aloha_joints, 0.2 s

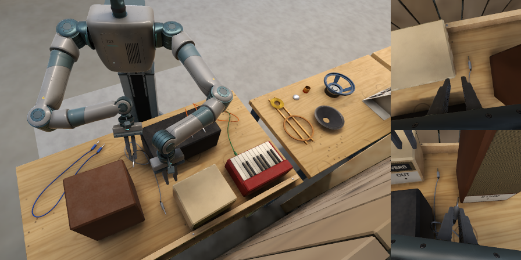R joints 72 16 -86 119 -143 99 90, 592 30 149, 58 7 -81, 11 -99 -1, 13. L joints 82 31 -77 85 -110 94 72, 738 211 197, 20 8 -98, 35 -94 0, 28. Torso joints 802. Base. Camera 1093 215 1168, -53 11 -84, 9 99 8
[1.434, 0.543, -1.352, 1.476, -1.912, 1.640, 1.250, 0.22, 1.250, 0.272, -1.504, 2.071, -2.494, 1.722, 1.572, 0.10, 0.802, 0.000, 0.000, 0.000]

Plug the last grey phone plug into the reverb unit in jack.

[1.402, 0.421, -1.373, 1.300, -1.941, 1.580, 1.222, 0.22, 1.212, 0.371, -1.535, 2.261, -2.519, 1.761, 1.605, 0.00, 0.802, 0.000, 0.000, 0.000]
